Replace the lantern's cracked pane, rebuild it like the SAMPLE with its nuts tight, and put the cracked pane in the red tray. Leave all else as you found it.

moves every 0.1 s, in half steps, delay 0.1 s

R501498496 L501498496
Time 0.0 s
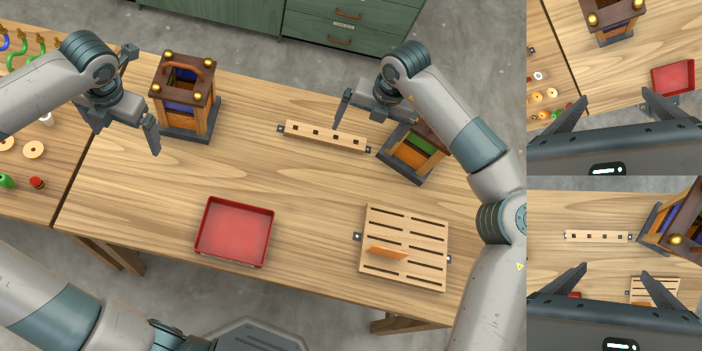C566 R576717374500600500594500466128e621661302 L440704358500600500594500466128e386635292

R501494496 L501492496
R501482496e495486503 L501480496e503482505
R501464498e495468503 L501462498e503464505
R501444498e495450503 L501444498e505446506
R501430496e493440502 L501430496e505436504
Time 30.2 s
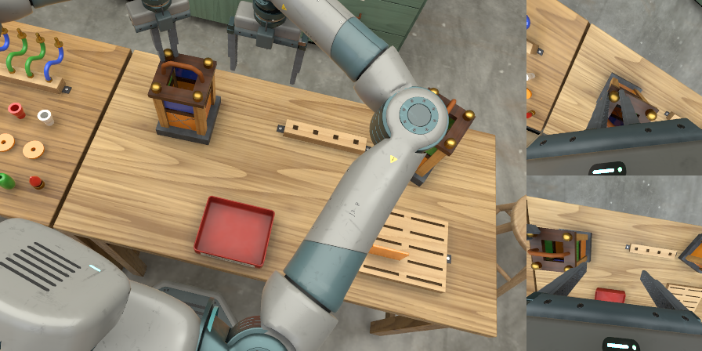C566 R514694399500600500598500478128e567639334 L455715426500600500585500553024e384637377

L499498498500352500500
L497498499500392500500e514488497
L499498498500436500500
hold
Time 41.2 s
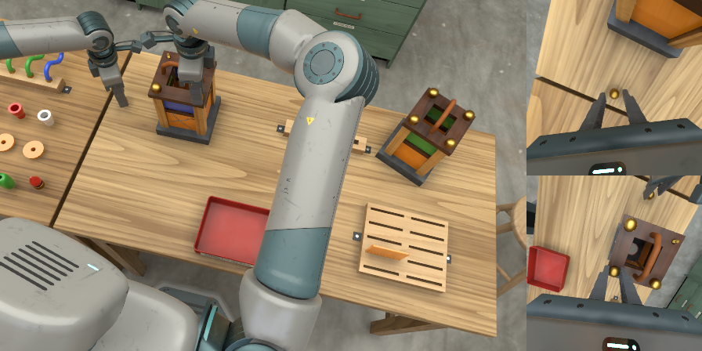C566 R475715395500600500493500600024e536620341 L415757422500600500536500407040e350663372

R503502496500354500500e522544513
R503502496500346500500
R501502497500344500500
R503502496500344500500
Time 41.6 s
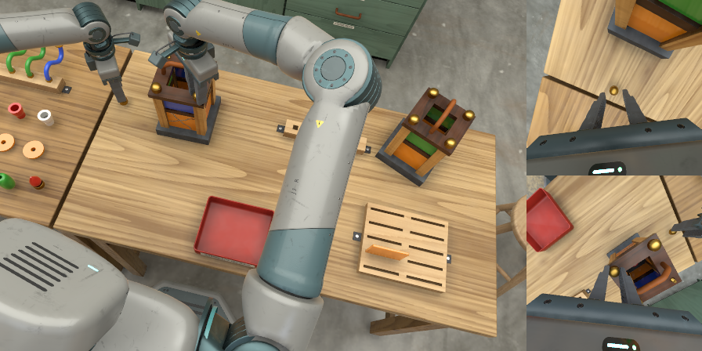C566 R475715395500600500426500568024e539626343 L416753422500600500536500407040e350661372

R503502496500344500500
R503502496500344500500e514542511
R503502496500344500500
R503502496500344500500
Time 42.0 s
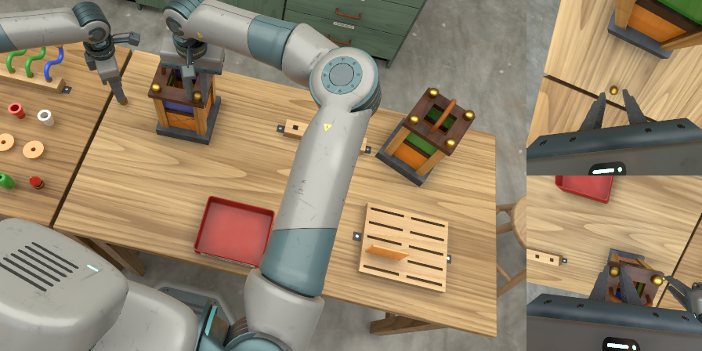C566 R475715395500600500400500491024e542632344 L416753422500600500536500407040e350661372

R503502496500344500500
R503502496500344500500
R503502496500344500500e506534508
R503502496500344500500 Le505496502
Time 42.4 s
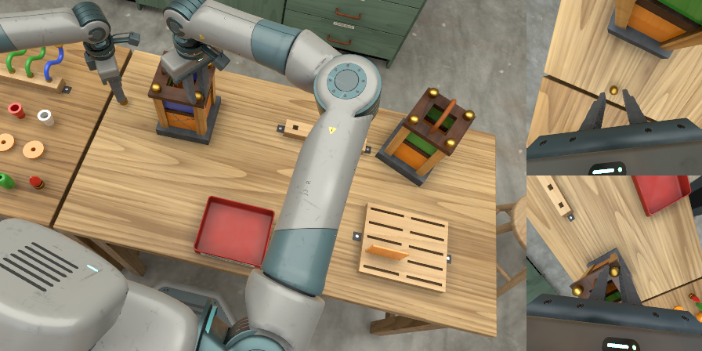C566 R475715395500600500440500420024e544637345 L416753422500600500536500407040e350661372

R503502496500344500500
R503502496500344500500
R503502496500342500500 L502498499
R504502498500342500500
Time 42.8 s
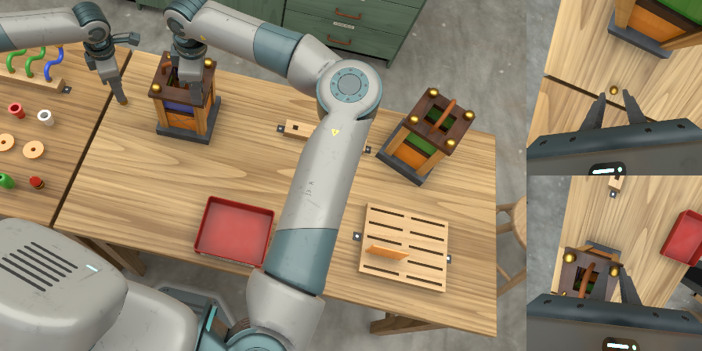C566 R475715395500600500519500402024e545641346 L416753421500600500536500407040e350660372

R504502498500344500500
R504502498500344500500
R503502496502344499500e498524505
R503502496502344499500
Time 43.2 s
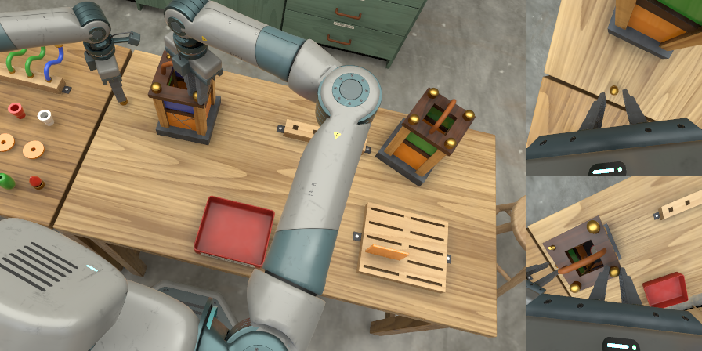C566 R475715395500600500580500440024e546644347 L416753422500600500536500407040e351660372

R504502498502352499500
R504502498500390500500
R504502498500434500500
hold
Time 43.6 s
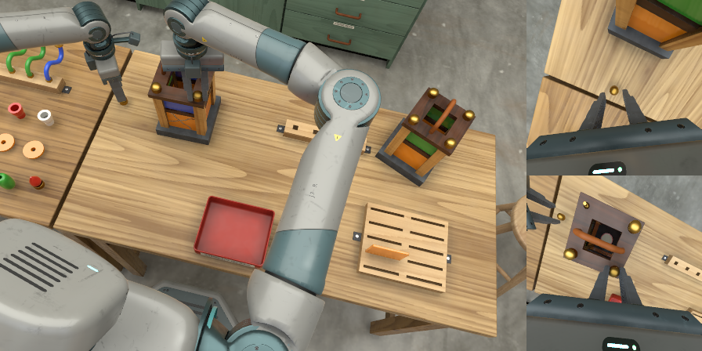C566 R475715395500600500599500513024e546647347 L416753422500600500536500407040e350661372

hold
hold
hold
hold
